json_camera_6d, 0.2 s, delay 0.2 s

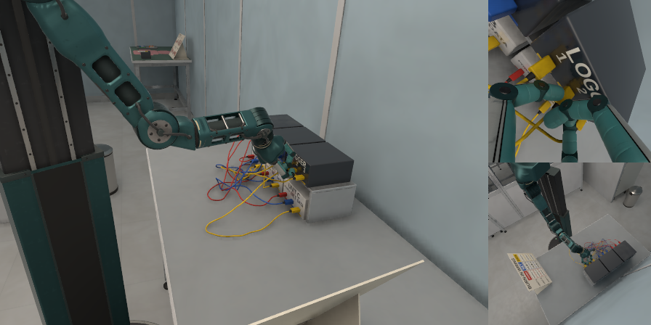R 153 17 1037, 69 51 51, 60 -2 -80, 22, tips 0 -17 139, -20 -11 117, -15 9 137. Base. Camera 596, 3 -90 -42
{"arm": {"position": [0.153, 0.017, 1.037], "rotation": [0.399, -0.859, 0.322, 0.604, -0.019, -0.797], "gripper": 0.022, "thumb": [0.000, -0.017, 0.139], "index": [-0.020, -0.011, 0.117], "middle": [-0.015, 0.009, 0.137]}, "base": [0.000, 0.000, 0.000]}

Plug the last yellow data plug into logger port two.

{"arm": {"position": [0.159, 0.016, 1.037], "rotation": [0.382, -0.869, 0.313, 0.597, -0.027, -0.802], "gripper": 0.001, "thumb": [0.000, -0.001, 0.128], "index": [-0.008, -0.005, 0.129], "middle": [0.003, -0.002, 0.125]}, "base": [0.000, 0.000, 0.000]}
